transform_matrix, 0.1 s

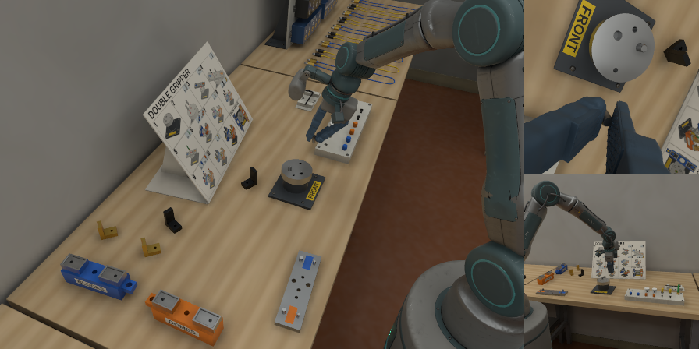R 567 -227 1008, 30 11 -95, 88 35 31, 8. Base. Camera 152 609 1695, 42 -61 -67, -81 -59 3
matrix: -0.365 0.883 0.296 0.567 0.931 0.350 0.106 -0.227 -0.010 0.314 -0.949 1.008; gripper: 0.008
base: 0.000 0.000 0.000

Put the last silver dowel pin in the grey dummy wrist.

matrix: -0.274 0.908 0.316 0.558 0.962 0.260 0.088 -0.180 -0.002 0.328 -0.945 1.001; gripper: 0.000
